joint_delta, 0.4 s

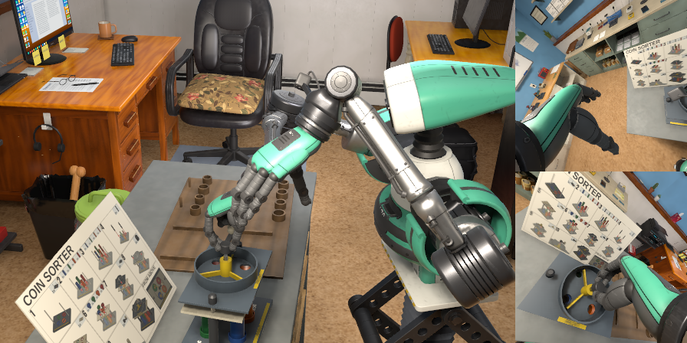R joints 113 6 -90 88 74 -101 102, 485 70 238, -5 2 -100, 91 -41 -5, 15, tips 15 32 124, 23 61 125, 6 62 125, -10 43 56, -22 42 50. L joints 141 64 -83 97 -92 109 -136, 425 331 480, 0 -1 -100, -96 -26 0, 96, tips 15 12 123, 21 -106 124, 4 -106 125, -13 -107 122, -28 -104 102. Torso joints 269. Base. Camera 548 1185 977, -10 -89 -45, -99 11 1

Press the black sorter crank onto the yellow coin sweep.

R489499496496498505501485t504528489i498484494m500488494r500500500l500500501 B500500500
